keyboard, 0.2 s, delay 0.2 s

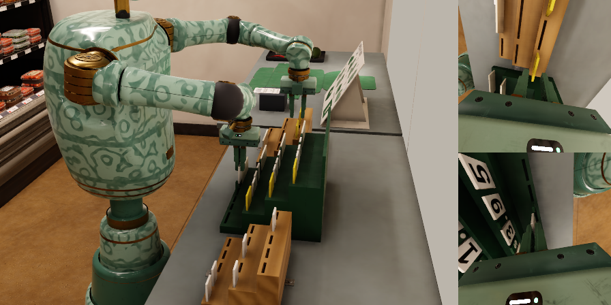R 23 675 1473, -1 100 0, -98 -1 20, 4. L 215 591 1693, 0 100 0, 98 0 -20, 24. Base. Camera 778, -1 39 92, 100 1 0

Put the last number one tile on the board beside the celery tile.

R> f3 x4
